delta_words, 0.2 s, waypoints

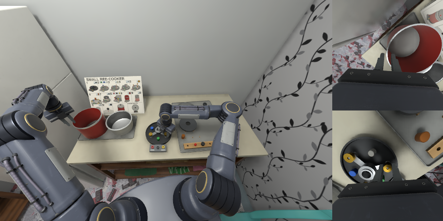R 0 654 388, 0 100 0, 79 0 -61, 24. L -574 540 398, 0 100 -1, 67 0 74, 18. Base. Head -14 47. Camera 1506, 0 74 68, 100 0 0

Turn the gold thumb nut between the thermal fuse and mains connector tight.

R right 1 open 15 L right 0 B500500500
